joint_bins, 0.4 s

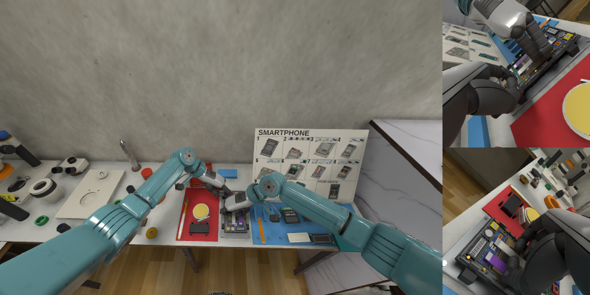R joints 41 25 -63 83 73 -55 -52, 406 -36 21, 0 4 -100, 0 100 4, 2, tips 18 34 106, 19 60 107, 7 43 75. L joints 43 4 -33 55 60 -75 -75, 490 35 30, 0 -3 -100, 5 100 -3, 0, tips 33 -78 95, 29 -110 121, 5 -40 64. Torso joints 369. Base. Camera 129 3 646, 72 2 -70, 3 -100 0

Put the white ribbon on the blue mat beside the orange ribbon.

128 128 128 127 128 128 127 0 128 131 129 128 124 128 128 128 128 128 128 128 128 128 128 128 0 128 128 128 128 128 128 128 128 128 128 128 128 128
